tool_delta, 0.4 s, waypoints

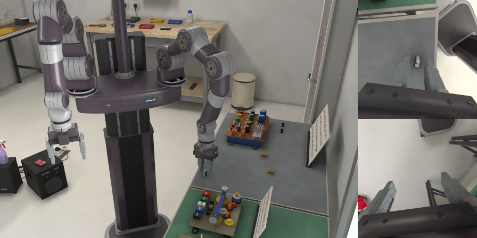R -402 693 1012, 0 100 0, 97 0 26, 94. L 101 904 1213, 0 100 0, -82 0 57, 32. Base. Camera 938, -1 47 88, 100 1 0

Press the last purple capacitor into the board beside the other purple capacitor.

R500500500 L500500509500500500500 B500500500
